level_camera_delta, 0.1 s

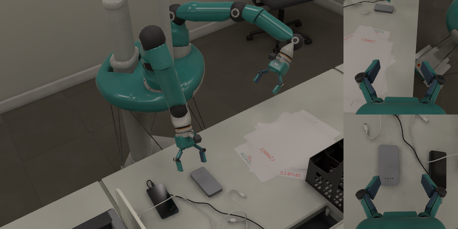R -17 1200 1097, 16 84 -52, -84 -15 -52, 96. L 311 1117 1457, -60 65 -46, -61 -1 79, 96. Camera 1276, -5 65 76, 100 8 0

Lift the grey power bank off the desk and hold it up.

R519501507496500486500 L500500500
